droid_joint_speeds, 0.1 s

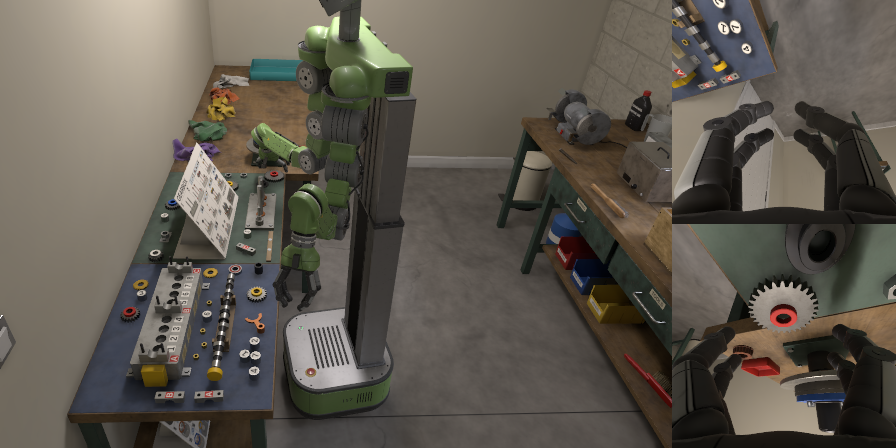R joints 57 -14 18 91 124 93 122, 196 -578 870, -23 -48 -85, 91 -42 0, 109, tips 19 -62 147, 18 62 147, -18 62 147, -18 -62 147. L joints 62 -11 49 101 109 160 19, 281 569 1123, 18 33 -93, -88 47 0, 23, tips 19 19 147, 18 -20 146, -18 -20 147, -18 20 147. Torso joints 837. Base. Camera 425 1476 2023, -21 -79 -58, -97 22 5

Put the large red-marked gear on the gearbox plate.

[0.02, 0.14, -0.21, -0.27, 0.12, -0.41, 0.31, 0.14, 0.000, 0.000, 0.000, 0.000, 0.000, 0.000, 0.000, 0.000, 0.000, 0.000, 0.000, 0.000, 0.00, 0.00, 0.00, 0.00, 0.00, 0.00, 0.00, 0.82, 0.000, 0.000, 0.000, 0.000, 0.000, 0.000, 0.000, 0.000, 0.000, 0.000, 0.000, 0.000, 0.000, 0.000, 0.000, 0.00]
